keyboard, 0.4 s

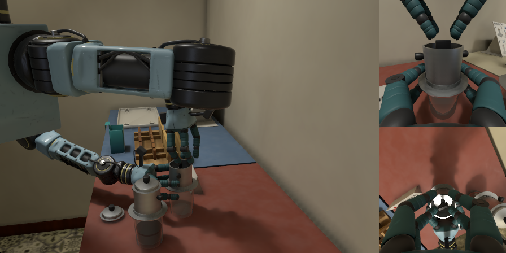R -9 324 727, 16 99 -6, -36 0 -93, 20, tips 18 -18 131, 19 18 131, -19 19 131, -19 -18 131. L -30 408 735, 96 4 -28, -28 0 -96, 55, tips 19 36 131, 19 -35 131, -19 -39 131, -19 41 131. Base. Camera 498, 0 32 95, 100 0 0

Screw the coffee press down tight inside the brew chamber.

R> a4 r1 w15 q51 L> x15
